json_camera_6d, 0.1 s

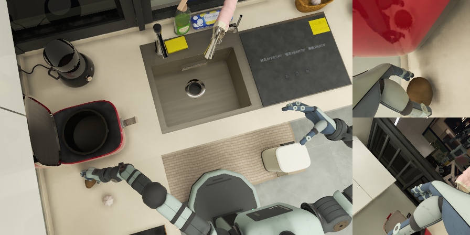R 329 20 709, -93 32 -21, -34 -94 9, 81, tips 13 -10 103, 18 89 104, 3 90 105, -11 90 102. L -414 296 1262, -42 58 70, 86 49 10, 68, tips 13 -1 105, 20 -80 107, 5 -82 105, -9 -33 56. Camera 1340, 3 -18 -98
{"right": {"position": [0.329, 0.020, 0.709], "rotation": [0.166, -0.152, -0.974, -0.339, -0.937, 0.088], "gripper": 0.081, "thumb": [0.013, -0.010, 0.103], "index": [0.018, 0.089, 0.104], "middle": [0.003, 0.090, 0.105], "ring": [-0.011, 0.090, 0.102]}, "left": {"position": [-0.414, 0.296, 1.262], "rotation": [0.287, -0.647, 0.706, 0.863, 0.494, 0.103], "gripper": 0.068, "thumb": [0.013, -0.001, 0.105], "index": [0.020, -0.080, 0.107], "middle": [0.005, -0.082, 0.105], "ring": [-0.009, -0.033, 0.056]}}

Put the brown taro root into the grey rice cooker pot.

{"right": {"position": [0.330, 0.020, 0.709], "rotation": [0.166, -0.151, -0.974, -0.337, -0.937, 0.088], "gripper": 0.081, "thumb": [0.013, -0.010, 0.103], "index": [0.018, 0.089, 0.104], "middle": [0.003, 0.090, 0.105], "ring": [-0.011, 0.090, 0.102]}, "left": {"position": [-0.415, 0.299, 1.266], "rotation": [0.287, -0.648, 0.706, 0.862, 0.495, 0.105], "gripper": 0.066, "thumb": [0.013, -0.003, 0.105], "index": [0.020, -0.088, 0.105], "middle": [0.005, -0.077, 0.105], "ring": [-0.009, -0.033, 0.056]}}
